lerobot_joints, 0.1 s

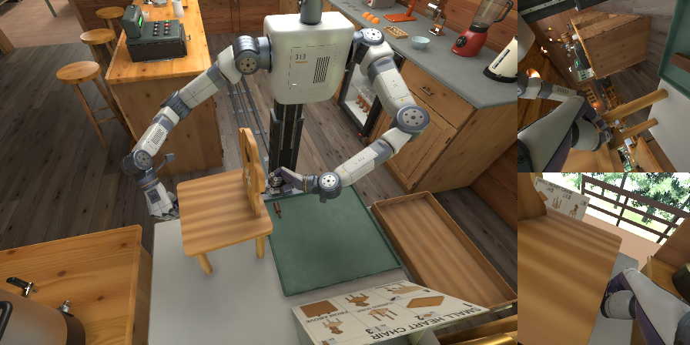R joints -10 56 20 84 89 -66 -24, 453 -518 183, -4 34 -94, 99 15 1, 0, tips 33 65 102, 21 42 63, 5 40 64, -10 38 59, -22 37 55. L joints 71 9 -107 75 -15 46 -4, 418 -206 210, 13 -93 -34, 99 14 0, 0, tips 15 -39 125, 17 -49 125, 7 -43 72, -10 -40 64, -21 -39 58. Torso joints 817. Base. Camera 937 -315 916, -65 10 -76, 16 99 -1
{"right_j1.pos": -9.9, "right_j2.pos": 56.3, "right_j3.pos": 19.5, "right_j4.pos": 84.1, "right_j5.pos": 89.2, "right_j6.pos": -66.5, "right_j7.pos": -23.7, "right_grip.pos": 0, "right_thumb_x.pos": 32.5, "right_thumb_y.pos": 64.9, "right_thumb_z.pos": 102.2, "right_index_x.pos": 20.5, "right_index_y.pos": 42.4, "right_index_z.pos": 63.4, "right_middle_x.pos": 5.2, "right_middle_y.pos": 39.9, "right_middle_z.pos": 63.9, "right_ring_x.pos": -10.0, "right_ring_y.pos": 37.7, "right_ring_z.pos": 58.7, "right_little_x.pos": -21.8, "right_little_y.pos": 37.3, "right_little_z.pos": 54.9, "left_j1.pos": 70.8, "left_j2.pos": 8.7, "left_j3.pos": -106.6, "left_j4.pos": 75.3, "left_j5.pos": -14.7, "left_j6.pos": 45.8, "left_j7.pos": -4.3, "left_grip.pos": 0, "left_thumb_x.pos": 14.6, "left_thumb_y.pos": -39.3, "left_thumb_z.pos": 124.8, "left_index_x.pos": 16.9, "left_index_y.pos": -49.3, "left_index_z.pos": 125.0, "left_middle_x.pos": 6.6, "left_middle_y.pos": -43.3, "left_middle_z.pos": 71.8, "left_ring_x.pos": -9.8, "left_ring_y.pos": -40.1, "left_ring_z.pos": 63.9, "left_little_x.pos": -21.1, "left_little_y.pos": -39.0, "left_little_z.pos": 58.0, "t1.pos": 816.7, "forward.pos": 0.0, "left.pos": 0.0, "turn_left.pos": 0.0}

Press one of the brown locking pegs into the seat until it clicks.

{"right_j1.pos": -10.8, "right_j2.pos": 56.1, "right_j3.pos": 19.7, "right_j4.pos": 85.9, "right_j5.pos": 88.4, "right_j6.pos": -65.9, "right_j7.pos": -22.4, "right_grip.pos": 0, "right_thumb_x.pos": 35.5, "right_thumb_y.pos": 65.9, "right_thumb_z.pos": 101.2, "right_index_x.pos": 20.7, "right_index_y.pos": 42.4, "right_index_z.pos": 64.0, "right_middle_x.pos": 5.2, "right_middle_y.pos": 39.9, "right_middle_z.pos": 63.8, "right_ring_x.pos": -9.4, "right_ring_y.pos": 37.6, "right_ring_z.pos": 58.7, "right_little_x.pos": -22.0, "right_little_y.pos": 37.8, "right_little_z.pos": 55.4, "left_j1.pos": 70.6, "left_j2.pos": 6.8, "left_j3.pos": -106.3, "left_j4.pos": 73.3, "left_j5.pos": -14.6, "left_j6.pos": 45.7, "left_j7.pos": -4.1, "left_grip.pos": 0, "left_thumb_x.pos": 16.7, "left_thumb_y.pos": -57.6, "left_thumb_z.pos": 117.1, "left_index_x.pos": 20.1, "left_index_y.pos": -32.3, "left_index_z.pos": 117.7, "left_middle_x.pos": 6.6, "left_middle_y.pos": -43.3, "left_middle_z.pos": 68.8, "left_ring_x.pos": -9.8, "left_ring_y.pos": -40.1, "left_ring_z.pos": 60.9, "left_little_x.pos": -20.1, "left_little_y.pos": -39.0, "left_little_z.pos": 55.0, "t1.pos": 816.7, "forward.pos": 0.0, "left.pos": 0.1, "turn_left.pos": 0.0}
